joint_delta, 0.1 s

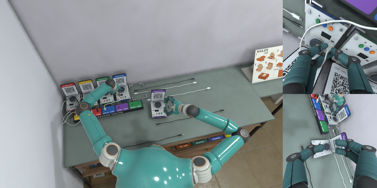R joints 83 69 -51 127 -110 45 -113, 493 -24 245, 45 70 -55, 77 1 64, 25, tips 0 -21 130, 12 20 131, -12 20 130. L joints 96 71 -87 74 -90 55 163, 666 374 85, 39 0 -92, -66 70 -27, 0, tips 0 9 145, 12 -12 147, -12 4 143. Torso joints 439. Base. Camera -273 3 1388, 59 10 -80, 16 -99 -1

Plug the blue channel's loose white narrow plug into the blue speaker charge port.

R500500500500500500500501t500500500i500500500m500500500 L497499500499499497500501t500488494i500514494m500504498 B500500500
